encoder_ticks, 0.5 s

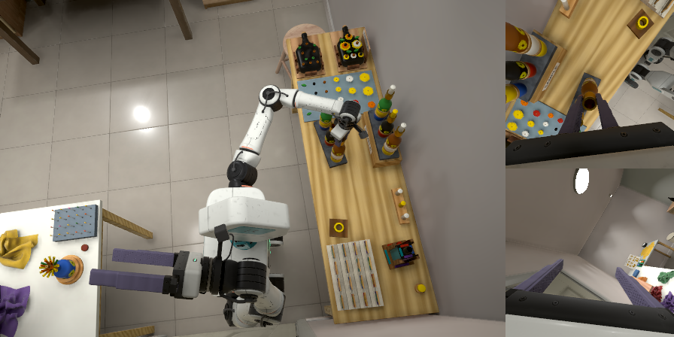R joints 156 -3 -15 31 10 69 -121, -106 -147 1023, -97 8 24, -20 36 -91, 128. L joints 116 69 -105 92 -80 100 -20, 446 428 220, -1 0 -100, -68 -73 0, 31. Torso joints 310. Base. Camera 224 -209 1694, -10 33 -94, 99 0 -10
3825,2011,1878,2396,2164,2836,677,128,3369,2834,857,3100,1133,3183,1818,31,310,0,0,2048

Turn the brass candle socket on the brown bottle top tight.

3825,2012,1877,2398,2164,2836,677,128,3353,2834,878,3100,1128,3187,1118,0,310,0,0,2048
